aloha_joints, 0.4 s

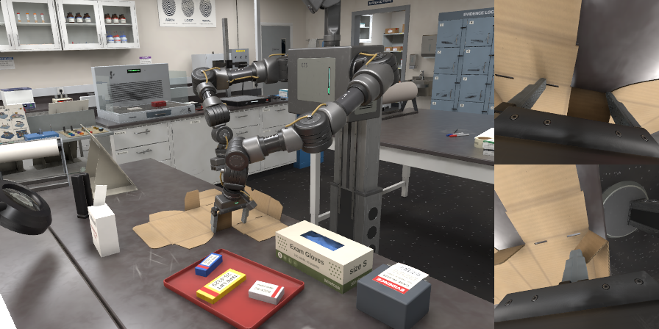R joints 86 21 -118 103 -55 -8 76, 465 -140 69, -1 11 -99, -100 -4 1, 0. L joints 65 12 -83 55 -65 -7 37, 588 79 17, 0 -30 -95, 100 1 0, 110. Torso joints 939. Base. Camera 1173 1160 582, -50 -82 -28, -84 53 -4
[1.134, 0.206, -1.449, 0.958, -1.142, -0.120, 0.649, 1.00, 1.506, 0.372, -2.068, 1.791, -0.961, -0.136, 1.332, 0.00, 0.939, 0.000, 0.000, 0.000]

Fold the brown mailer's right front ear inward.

[1.130, 0.201, -1.457, 0.943, -1.134, -0.116, 0.631, 1.00, 1.459, 0.340, -2.068, 1.830, -0.902, -0.201, 1.378, 0.01, 0.939, 0.000, 0.000, 0.000]
